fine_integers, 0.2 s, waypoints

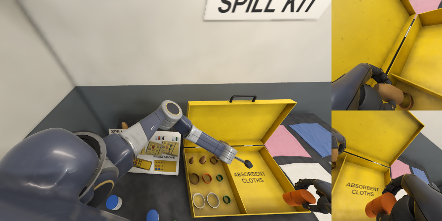R 397 -378 287, 0 0 -100, 100 9 0, 35, tips 15 20 124, 24 71 125, 5 70 125, -10 43 56, -22 42 51. L 517 -119 125, -1 0 -100, -100 9 1, 30, tips 15 -25 124, 24 -70 125, 7 -70 125, -10 -42 56, -22 -42 51. Base. Head 28 45. Camera 106 36 796, 62 33 -71, 47 -88 0
39656,-37843,28669,-21211,-23150,-11,3530,1498,2018,12428,2354,7091,12524,550,7004,12506,-974,4267,5615,-2173,4178,5101,51667,-11851,12515,21160,-23163,-86,3023,1501,-2455,12365,2384,-7000,12501,653,-6956,12490,-1005,-4194,5624,-2182,-4157,5096,0,0,0,4898,7853

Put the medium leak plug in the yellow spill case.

39646,-37838,28690,-21215,-23154,-2,2047,1591,3622,12127,2271,6336,12375,633,6240,12238,-985,4291,5611,-2106,4100,5165,51860,-11840,10861,21191,-23126,36,1530,1612,-3829,12003,2285,-6248,12343,635,-6320,12310,-1016,-4215,5604,-2131,-4115,5177,-24,-6,0,4898,7857
